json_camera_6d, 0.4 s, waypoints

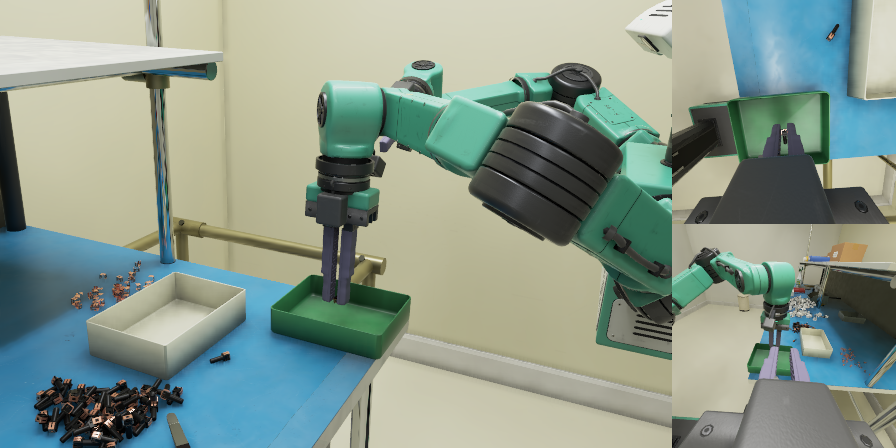R 59 -118 914, -40 55 -74, -91 -16 37, 16. L 0 88 792, -6 96 28, -91 -17 38, 8. Camera 398, 3 -94 -33
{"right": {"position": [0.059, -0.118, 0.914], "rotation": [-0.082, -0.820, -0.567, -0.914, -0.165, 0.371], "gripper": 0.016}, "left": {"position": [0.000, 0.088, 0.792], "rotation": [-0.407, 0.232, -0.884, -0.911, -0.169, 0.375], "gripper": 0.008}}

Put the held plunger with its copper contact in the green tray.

{"right": {"position": [0.059, -0.118, 0.914], "rotation": [-0.082, -0.820, -0.567, -0.914, -0.165, 0.371], "gripper": 0.016}, "left": {"position": [0.000, 0.092, 0.794], "rotation": [-0.407, 0.232, -0.884, -0.911, -0.169, 0.375], "gripper": 0.006}}
